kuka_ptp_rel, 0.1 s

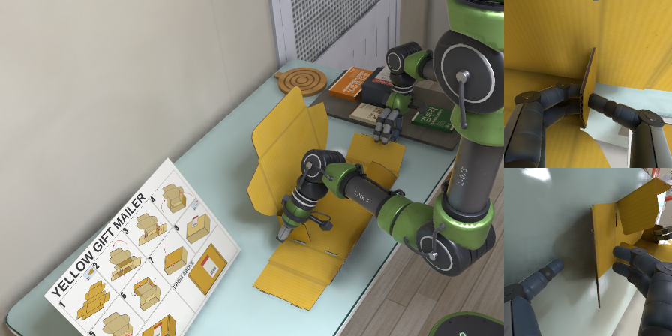R joints 24 6 80 7 -88 -114, 461 -274 43, 0 73 -68, 0 68 73, 64, tips 0 -41 140, 12 40 141, -12 40 141. L joints -19 -1 90 -35 -79 -61, 526 121 48, 39 -21 -90, 8 98 -19, 0, tips 0 7 127, 12 -7 130, -12 -7 129. Torso joints 681. Base. Camera -85 919 1114, 50 -57 -65, -82 -56 -14

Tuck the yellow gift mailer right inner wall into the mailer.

R: PTP_REL {A1 -1.38, A2 -0.15, A3 0.11, A4 0.04, A5 0.10, A6 0.87}
R: GRIP(63.9)
L: PTP_REL {A1 -0.66, A2 -1.84, A3 0.84, A4 -1.63, A5 2.83, A6 3.06}
